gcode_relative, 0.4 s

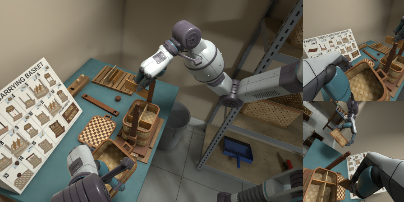R 624 -146 267, 33 0 -94, 44 88 15, 0, tips 21 48 153, 25 67 155, 9 55 79. L 631 185 214, -21 -42 -88, -90 44 0, 119, tips 23 25 147, 30 -116 154, 5 -115 154. Base. Camera 487 456 795, 10 -71 -69, -95 -28 15

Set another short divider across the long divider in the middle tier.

T1 G91 G1 X-38.5 Y-4.5 Z-47.0 A-0.3 B0.2 C12.4 S0.0
T2 G91 G1 X0.0 Y0.0 Z0.0 A0.0 B0.0 C0.0 S104.6
